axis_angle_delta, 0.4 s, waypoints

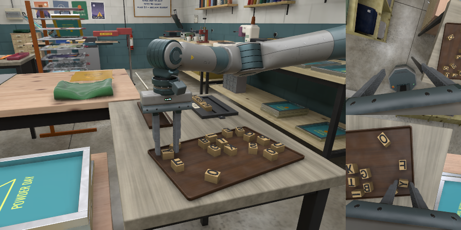R 673 -568 30, 0 0 -100, 91 -42 0, 41. L 565 -98 219, 0 0 -100, 0 -100 0, 128. Base. Camera 1047 -86 361, -59 -72 -35, -77 64 -1

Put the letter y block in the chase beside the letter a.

right position: 0.0 -0.1 -0.3; rotation: -0.17 -0.99 0.03 0.1
left position: 0.0 0.0 0.0
